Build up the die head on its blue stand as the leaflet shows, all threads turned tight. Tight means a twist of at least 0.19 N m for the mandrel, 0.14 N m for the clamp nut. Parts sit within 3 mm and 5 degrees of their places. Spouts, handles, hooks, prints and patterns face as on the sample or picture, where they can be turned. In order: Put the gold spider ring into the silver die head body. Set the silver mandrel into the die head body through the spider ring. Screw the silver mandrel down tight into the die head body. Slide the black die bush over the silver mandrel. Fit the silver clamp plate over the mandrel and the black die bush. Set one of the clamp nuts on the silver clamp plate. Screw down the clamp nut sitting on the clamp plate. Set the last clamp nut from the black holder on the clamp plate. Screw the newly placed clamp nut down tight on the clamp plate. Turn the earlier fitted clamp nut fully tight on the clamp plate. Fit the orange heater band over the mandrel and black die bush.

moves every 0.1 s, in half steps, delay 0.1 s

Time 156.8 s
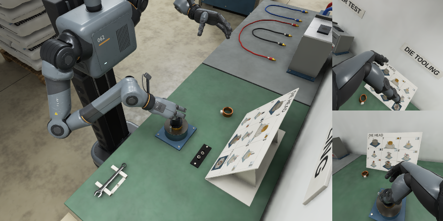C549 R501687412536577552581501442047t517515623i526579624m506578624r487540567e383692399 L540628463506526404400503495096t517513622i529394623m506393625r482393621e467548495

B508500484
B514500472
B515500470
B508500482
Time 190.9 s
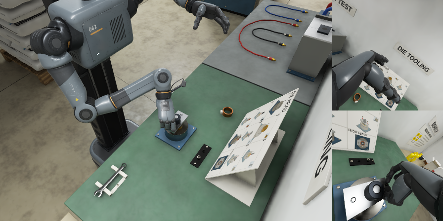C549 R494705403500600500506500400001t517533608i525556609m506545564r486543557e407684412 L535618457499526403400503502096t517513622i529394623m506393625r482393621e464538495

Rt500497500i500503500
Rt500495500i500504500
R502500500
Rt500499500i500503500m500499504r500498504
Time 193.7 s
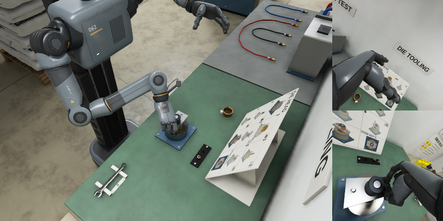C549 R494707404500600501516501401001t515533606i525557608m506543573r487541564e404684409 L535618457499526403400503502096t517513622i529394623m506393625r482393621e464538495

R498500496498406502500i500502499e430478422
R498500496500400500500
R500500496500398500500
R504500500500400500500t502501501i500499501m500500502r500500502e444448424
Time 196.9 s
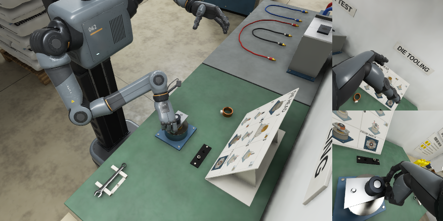C549 R494707404500600500515500401000t513535606i525558608m506543569r487540561e404684409 L535618457499526403400503502096t517513622i529394623m506393625r482393621e464538495

R499500494498406502500t501498500
R498500496500398502500e428468420
R502500498500396500500t501500499
R504500500500396500500t504501501i500499501m500500505r500500505
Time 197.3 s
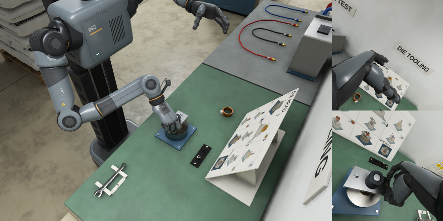C549 R494707402500600499573500432003t514532607i525560608m506543570r487540562e390677393 L534618457499526403400503502096t517513622i529394623m506393625r482393621e464538495

R504502502500398500500t504505499i500497499
R502500502500410500500t504513495i499490495m500500501r500501501
R500498500502480498500t504520490i499484490m500500497r500500497e494482479
R500498500502556498500r500500497
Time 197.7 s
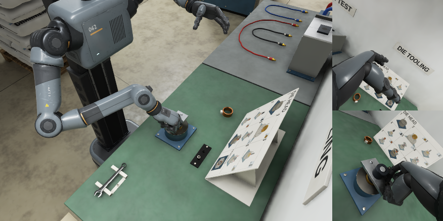C549 R495707402500600499599500487000t517535607i525558608m506543574r487540565e384669382 L535618457499526403400503502096t517513622i529394623m506393625r482393621e464538495

R500498502502592500500t504516492m500500497r500500497
R500498502500600500500t504514494i499487493m500500497r500500497
R500498500500602498500t505512495i499489494m500500497
R500500500500602498500t504509496i500492495e570534576
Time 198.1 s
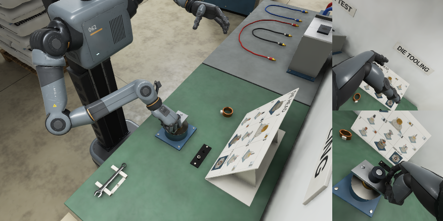C549 R494707403500600500571500430000t514537606i525557608m506543569r487540561e393680398 L535618457499526403400503502096t517513622i529394623m506393625r482393621e464538495

R500500502500602500500t502503498i500497498m500500501r500500501
R500500502500588502500t500500499i500500499m500500502
R502500500500518502500t500499499i500501499
R502500498498442502500t501499500i500502500e459488449
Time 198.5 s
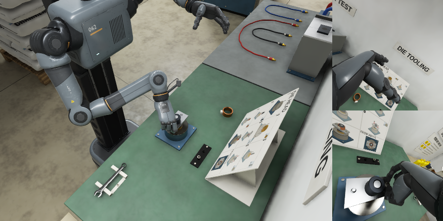C549 R494707404500600500515500401000t514535606i525558608m506543569r487540561e404684410 L535618457499526403400503502096t517513622i529394623m506393625r482393621e464538495

R499500494498406502500t501498500i500502500
R499500494500398502500t501499500i500502500
R502502498500396500500e432458420
R504502500500394500500t503500501i500498501m500500505r500500506
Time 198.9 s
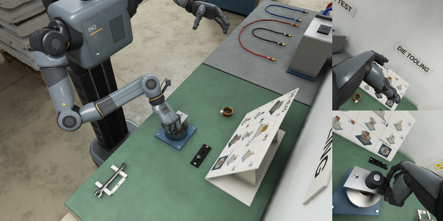C549 R494707403500600500566500424003t514532606i525560608m506543570r487540561e393680398 L534618457499526403400503502096t517513622i529394623m506393625r482393621e464538495

R504500502500396500500t503503500i500498500r500500505
R502498500500412500500t503511496i499492496m500501501r500501502
R500498500502482500500t504519491i499486490m500500497r500500497
R500498500502556498500t504519490i499484490r500500497
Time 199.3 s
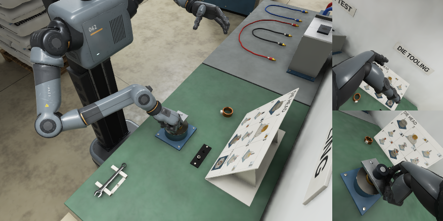C549 R495707402500600499599500487000t517534607i525558608m506543574r487540566e384668382 L535618457499526403400503502096t517513622i529394623m506393625r482393621e464538495

R500498502502592498500t504517492i499485491m500500497r500500497e529556565
R500498502500600498500t505515493i499486492m500500497r500500497
R500498500500602500500t505513494i499488493m500500497
R500498500500602500500t504509496i499492495e572534576
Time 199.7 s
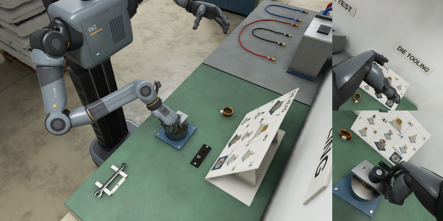C549 R494707403500600500572500430000t514537606i525557608m506544569r487540561e393680398 L535618457499526403400503502096t517513622i529394623m506393625r482393621e464538495

R500498500500602500500t502503499i500497499m500500501r500500501
R500500502500596500500t500500499i500500499m500500502
R500500502500562500500t500499499i500501499
Ri500502499
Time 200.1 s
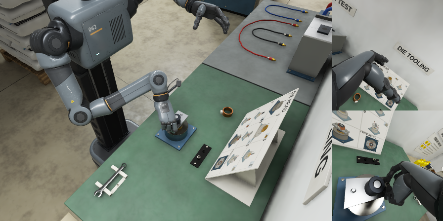C549 R494707403501600500516500401000t514535607i525558608m506543569r487540561e405684410 L535618457499526403400503502096t517513622i529394623m506393625r482393621e464538495

Rt501498500i500502500
Ri500502500
R500500500500492502500
R502500498500458502500e470496461
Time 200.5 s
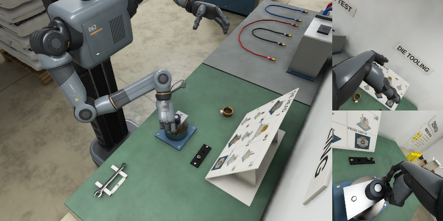C549 R494707403500600500506500400002t514533606i525560608m506543570r487540562e407684412 L535618457499526403400503502096t517513622i529394623m506393625r482393621e464538495

R502500498500422500500
R500498496500402500500
R498500496500398500500e426466418
R500500498500398500500
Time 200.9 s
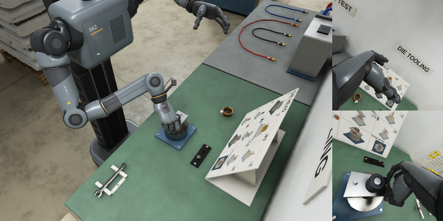C549 R494707403500600500559500419003t514532606i525561608m506543570r487540562e393680397 L535618457499526403400503502096t517513622i529394623m506393625r482393621e464538495

R504500500500398500500t503500501i500499501m500500505r500500505
R504500500500398500500t503503500i500499500
R502498500500410498500t503510497i499493497m500500502r500500502
R500498500500482498500t504518492i499486492m500500497r500500497
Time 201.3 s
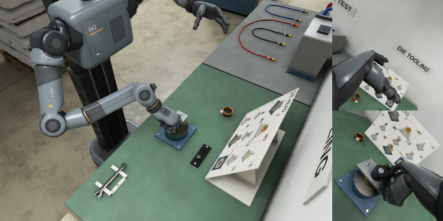C549 R495707403499600499596501472003t516532607i525560608m506543574r487540565e385671385 L535618457499526403400503502096t517513622i529394623m506393625r482393621e464538495

R500498498502556498500t504521489i499483489r500500497e514534538
R500498500502592498500t504518491i499484490m500500497r500500497
R500498500500602498500i499485491m500500497r500500497
R500498500500604500500t505515493i499487492m500500497e562546575
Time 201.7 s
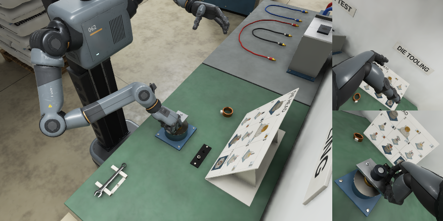C549 R494707403500600500584500445000t515537606i525557607m506543570r487540562e390678394 L535618457499526403400503502096t517513622i529394623m506393625r482393621e464538495

R500498500500602500500t504510495i499491494
R500498500500604500500t502504498i500497498m500500501r500500501
R500498500500590500500t501500500i500501500m500500502
R500498498498520500500t501499500e517500510
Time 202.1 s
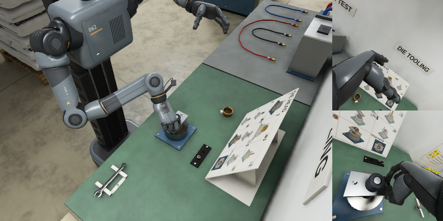C549 R494707403500600501533501405000t514536606i525557608m506543568r487540561e401683406 L535618457499526403400503502096t517513622i529394623m506393625r482393621e464538495

R500498496498444500500t501499500i500502500r500500501
R501500494500406500500t501498500
R501500494500398502500e428468420
R500500496498398502500t500500499
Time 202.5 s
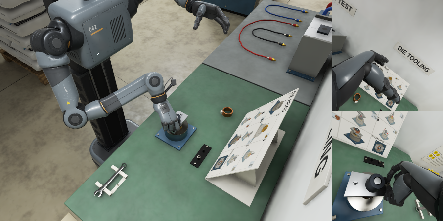C549 R494707403500600500559500419002t514533607i525560608m506543570r487540562e393680397 L535618457499526403400503502096t517513622i529394623m506393625r482393621e464538495

R504500500500396500500t503501501i500498501m500500505r500500505
R504502502500398500500t504505499i500497499r500500504
R502500500500412500500t504513496i499490495m500501501r500501501
R500498498502482498500t504519491i499485490m500500497r500500497e494482481
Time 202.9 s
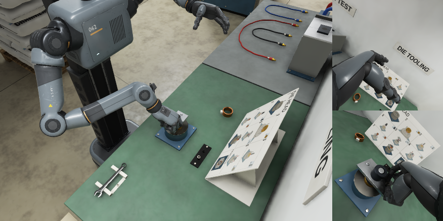C549 R495707403499600499598500480000t517534607i525558608m506543574r487540566e384669382 L535618457499526403400503502096t517513622i529394623m506393625r482393621e464538495

R500498500502556498500r500500497
R500498502502592498500t503515493i499487492m500500497r500500497 L502500504
R500498500500600498500t504511495i499490494m500500497r500500497 L502500502
R500498500500604500500m500500497e562546575
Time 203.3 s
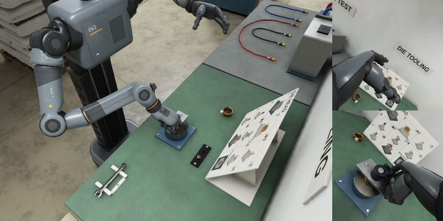C549 R494707403500600500583500445000t514537606i525557608m506544570r487541562e390678394 L535618457499526403400503502096t517513622i529394623m506393625r482393621e464538495

R500498500500602500500t504507497i500493496 L500500498
R500498500500602500500t501503499i500497499m500500501r500500501
R500498500500590500500t500500499i500501500m500500502e571514568
R500498500498518500500t500500499
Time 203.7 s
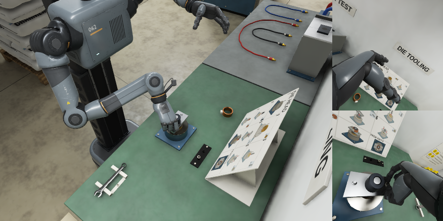C549 R494707403500600501532500405000t514536607i525558608m506543568r487540561e401683407 L535618457499526403400503502096t517513622i529394623m506393625r482393621e464538495

R502500496498444502500t500499499i500502499
R501500494500406502500t500498500i500502499
R499500494500398500500e426468418
R500502496500398500500t501499500
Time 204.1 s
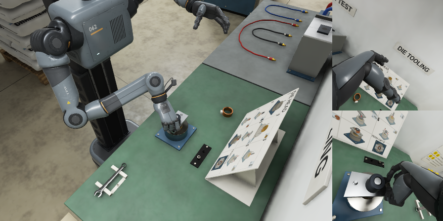C549 R495707403500600500551500414002t514533606i525560608m506543570r487540562e397682402 L535618457499526403400503502096t517513622i529394623m506393625r482393621e464538495

R504502500500398500500t504500501i500499501m500500505r500500505
R504500502500398500500t504503500i500499500
R502498500500410500500t503510497i499493497m500500502r500500502
R500498500502480500500t503518492i499486492m500500497r500500497e494482481
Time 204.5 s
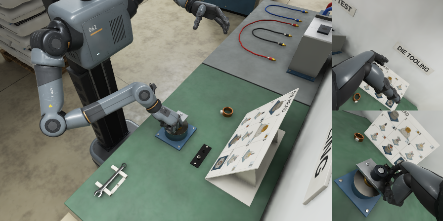C549 R495707402500600499598500480001t517533607i525560608m506543574r487540566e384669382 L535618457499526403400503502096t517513622i529394623m506393625r482393621e464538495

R500498500502556498500t504521489i499483489r500500497 L500500500
R500500502502594498500t504518490m500500497r500500497
R500498502500602498500t505517492i499485491m500500497r500500497e548554574
R500496500500602500500t505514493i499487492m500500497
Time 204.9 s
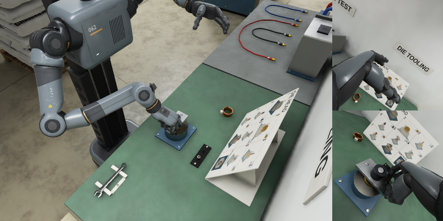C549 R494707403500600500583500445000t514537606i525558607m506543570r487540562e390678393 L535618457499526403400503502096t517513622i529394623m506393625r482393621e464538495

R500498500500602500500t504510496i499491495
R500498500500604500500t502503498i500497498m500500501r500500501
R502498502500590500500t501500500i500500499m500500502e573514568
R502498500500520500500t501499499i500501499
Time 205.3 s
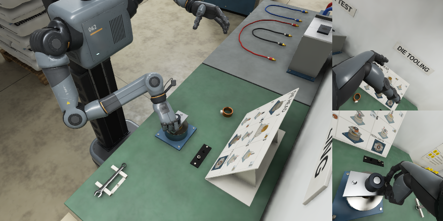C549 R494707403500600500533500405000t514537606i525558608m506543568r487540561e401683407 L535618457499526403400503502096t517513622i529394623m506393625r482393621e464538495

R502500496498444500500t501499499i500502499r500500501
R501500494498406500500t501499500e430478424
R499500494500398502500t501500500
R502500496500398502500
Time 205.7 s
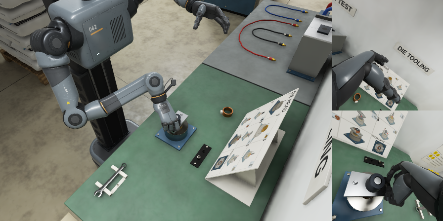C549 R494707403500600500551500414001t514534606i525560607m506543570r487540562e397682401 L535618457499526403400503502096t517513622i529394623m506393625r482393621e464538495

R504502498500398500500t503500501i500499502m500500505r500500505e444448422
R504500500500396500500t503502500i500500501r500500504
R502498500500412500500t504511496i499492496m500501502r500500501
R502498500502482498500t504519491i499485490m500500497r500500497
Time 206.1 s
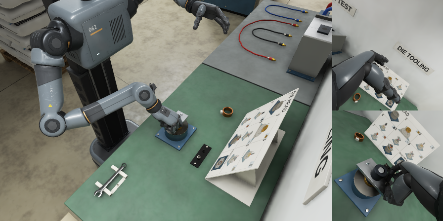C549 R495707403499600499596500472002t516533607i525560609m506543574r487540566e385671385 L535618457499526403400503502096t517513622i529394623m506393625r482393621e464538495

R500498500502556498500t504519490i499484490
R500498502502594498500t504517491i499485491m500500497r500500497
R502498502500602498500t504515493i499487492m500500497r500500497e549552572
R500498500500602500500t505513494i499488493m500500497
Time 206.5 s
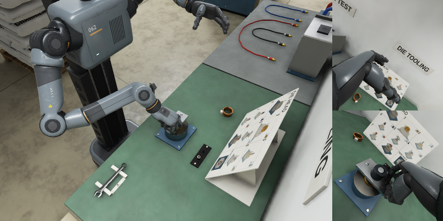C549 R494707403500600500588500453000t515537606i525558608m506543571r487540563e387675390 L535618457499526403400503502096t517513622i529394623m506393625r482393621e464538495

R500498498500602500500t504509496i499492496
R500498500500602500500t502503499i500497499m500500501r500500501
R500498500500590500500t501500500i500501500m500500502e573514568
R502498498500520500500t500499499i500501499
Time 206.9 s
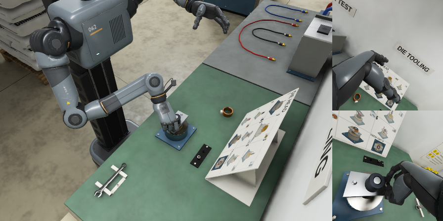C549 R494707403500600500532500405000t514536607i525558608m506543568r487540561e401683407 L535618457499526403400503502096t517513622i529394623m506393625r482393621e464538495

R502500496498444500500t501499499i500502499
R499500494498406502500t501499499i500502499e430478424
R499502494500398502500
R502502496500398502500i500501500
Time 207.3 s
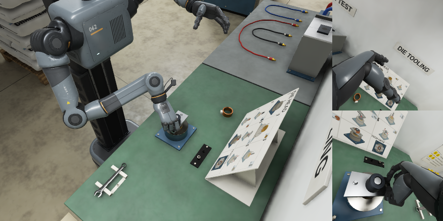C549 R494707403500600499559500419002t514533606i525560608m506543570r487540562e393680397 L535618457499526403400503502096t517513622i529394623m506393625r482393621e464538495

R504502500500398500500t503500501i500499501m500500505r500500505e444448420
R504500502500396500500t504502501i500500501
R502498500500410500500t504509497i500493497m500500501r500500502
R500498498502480498500t504517492i499486492m500500497r500500497
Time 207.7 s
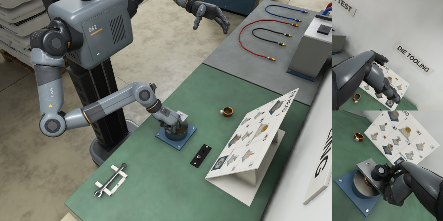C549 R495707403499600499596500472002t516533607i525560608m506543574r487540565e385671385 L535618457499526403400503502096t517513622i529394623m506393625r482393621e464539495

R502498500502556498500t504520490i499484490r500500497
R502498502502594500500t503517491i499486491m500500497r500500497
R500496502500602498500t504515493i499487493m500500497r500500497e548552574
R500496500500602498500m500500497
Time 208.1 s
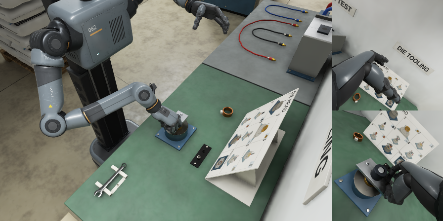C549 R494708403499600500583501445000t515537606i525558607m506543570r487540562e390678393 L535618457499526403400503502096t517513622i529394623m506393625r482393621e464538495

R500498498500602500500t504510495i499491495
R500498500500602500500t502504498i500497498m500500501r500500501
R500498500500596500500t500500499i500501499m500500502e577514571
R500498500500560500500t500499499i500502499
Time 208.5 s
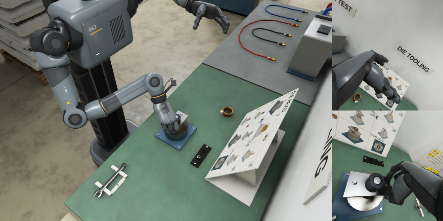C549 R494707404500600500524500403000t514536607i525558608m506543569r487540561e405684410 L535618457499526403400503502096t517513622i529394623m506393625r482393621e464538495

R500498500500522502500t500499499i500502499r500500501
R500498498t501499500
Rt501499500i500501500
R500500500500492500500
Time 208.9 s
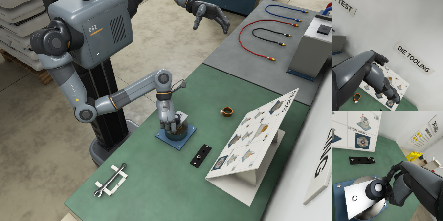C549 R494707404500600500506500400001t514534606i525560607m506543570r487540562e408684412 L535618457499526403400503502096t517513622i529394623m506393625r482393621e464538495

R502500498500458500500
R502500496498422500500
R500500496498404500500e424478421
R498502496500398500500
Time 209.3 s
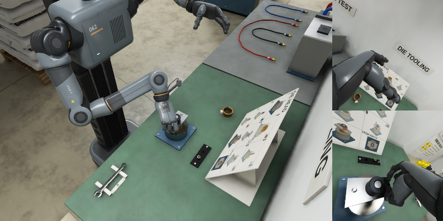C549 R495707403500600499543500410003t514533606i525561608m506543570r487540562e397682401 L535618457499526403400503502096t517513622i529394623m506393625r482393621e464538495

R500502496500396502500
R502502498500396502500t503500501i500499501m500500505r500500505
R504500500500398500500t503502501r500500504e458438421
R502498500502412498500t503509497i499493497m500501502r500501501
